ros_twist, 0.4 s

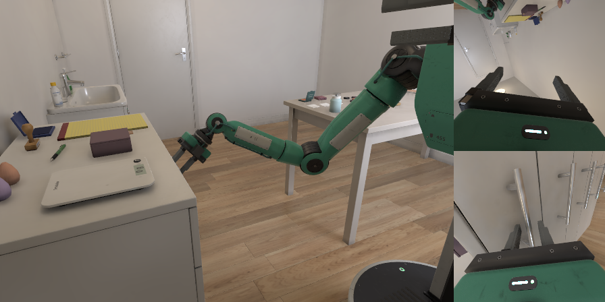R 735 -535 46, 76 4 -65, -65 -1 -76, 37. L 511 35 471, 53 -85 -7, 80 47 36, 110. Camera 898 341 461, -35 -86 -38, -92 39 -3

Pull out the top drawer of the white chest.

right_twist: {linear: {x: 0.000, y: -0.001, z: -0.001}, angular: {x: 0.00, y: 0.00, z: -0.02}}
right_gripper: {position: 0.000}
left_twist: {linear: {x: 0.000, y: 0.000, z: 0.000}, angular: {x: 0.00, y: 0.00, z: 0.00}}
left_gripper: {position: 0.110}
